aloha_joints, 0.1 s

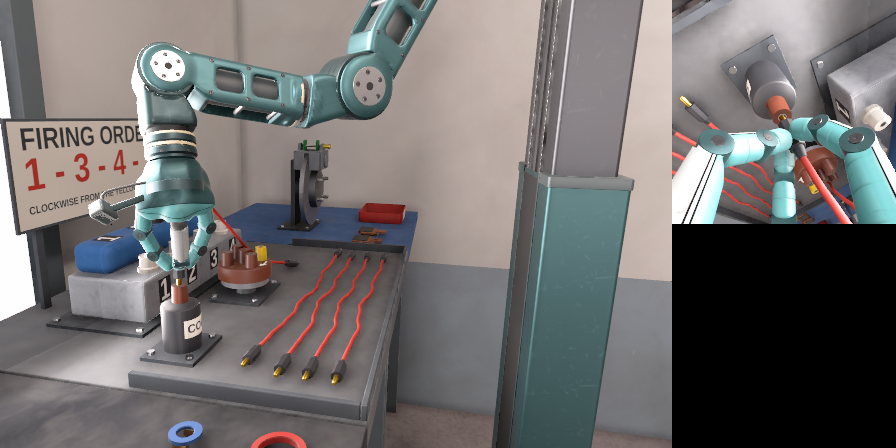R joints -39 24 74 19 -97 98, 424 250 932, 18 -32 -93, 52 -77 37, 4, tips 0 -2 145, 13 7 151, -13 7 151. Torso joints 835. Base. Camera 98 814 1130, 19 -96 -22, -98 -19 2
[-0.673, 0.415, 1.293, 0.325, -1.698, 1.709, 0.03, 0.000, -0.002, 0.145, 0.013, 0.007, 0.151, -0.013, 0.007, 0.151, 0.835, 0.000, 0.000, 0.000]

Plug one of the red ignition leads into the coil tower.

[-0.672, 0.414, 1.262, 0.327, -1.671, 1.698, 0.00, 0.000, -0.001, 0.145, -0.009, -0.006, 0.137, 0.009, -0.004, 0.138, 0.835, 0.000, 0.000, 0.000]
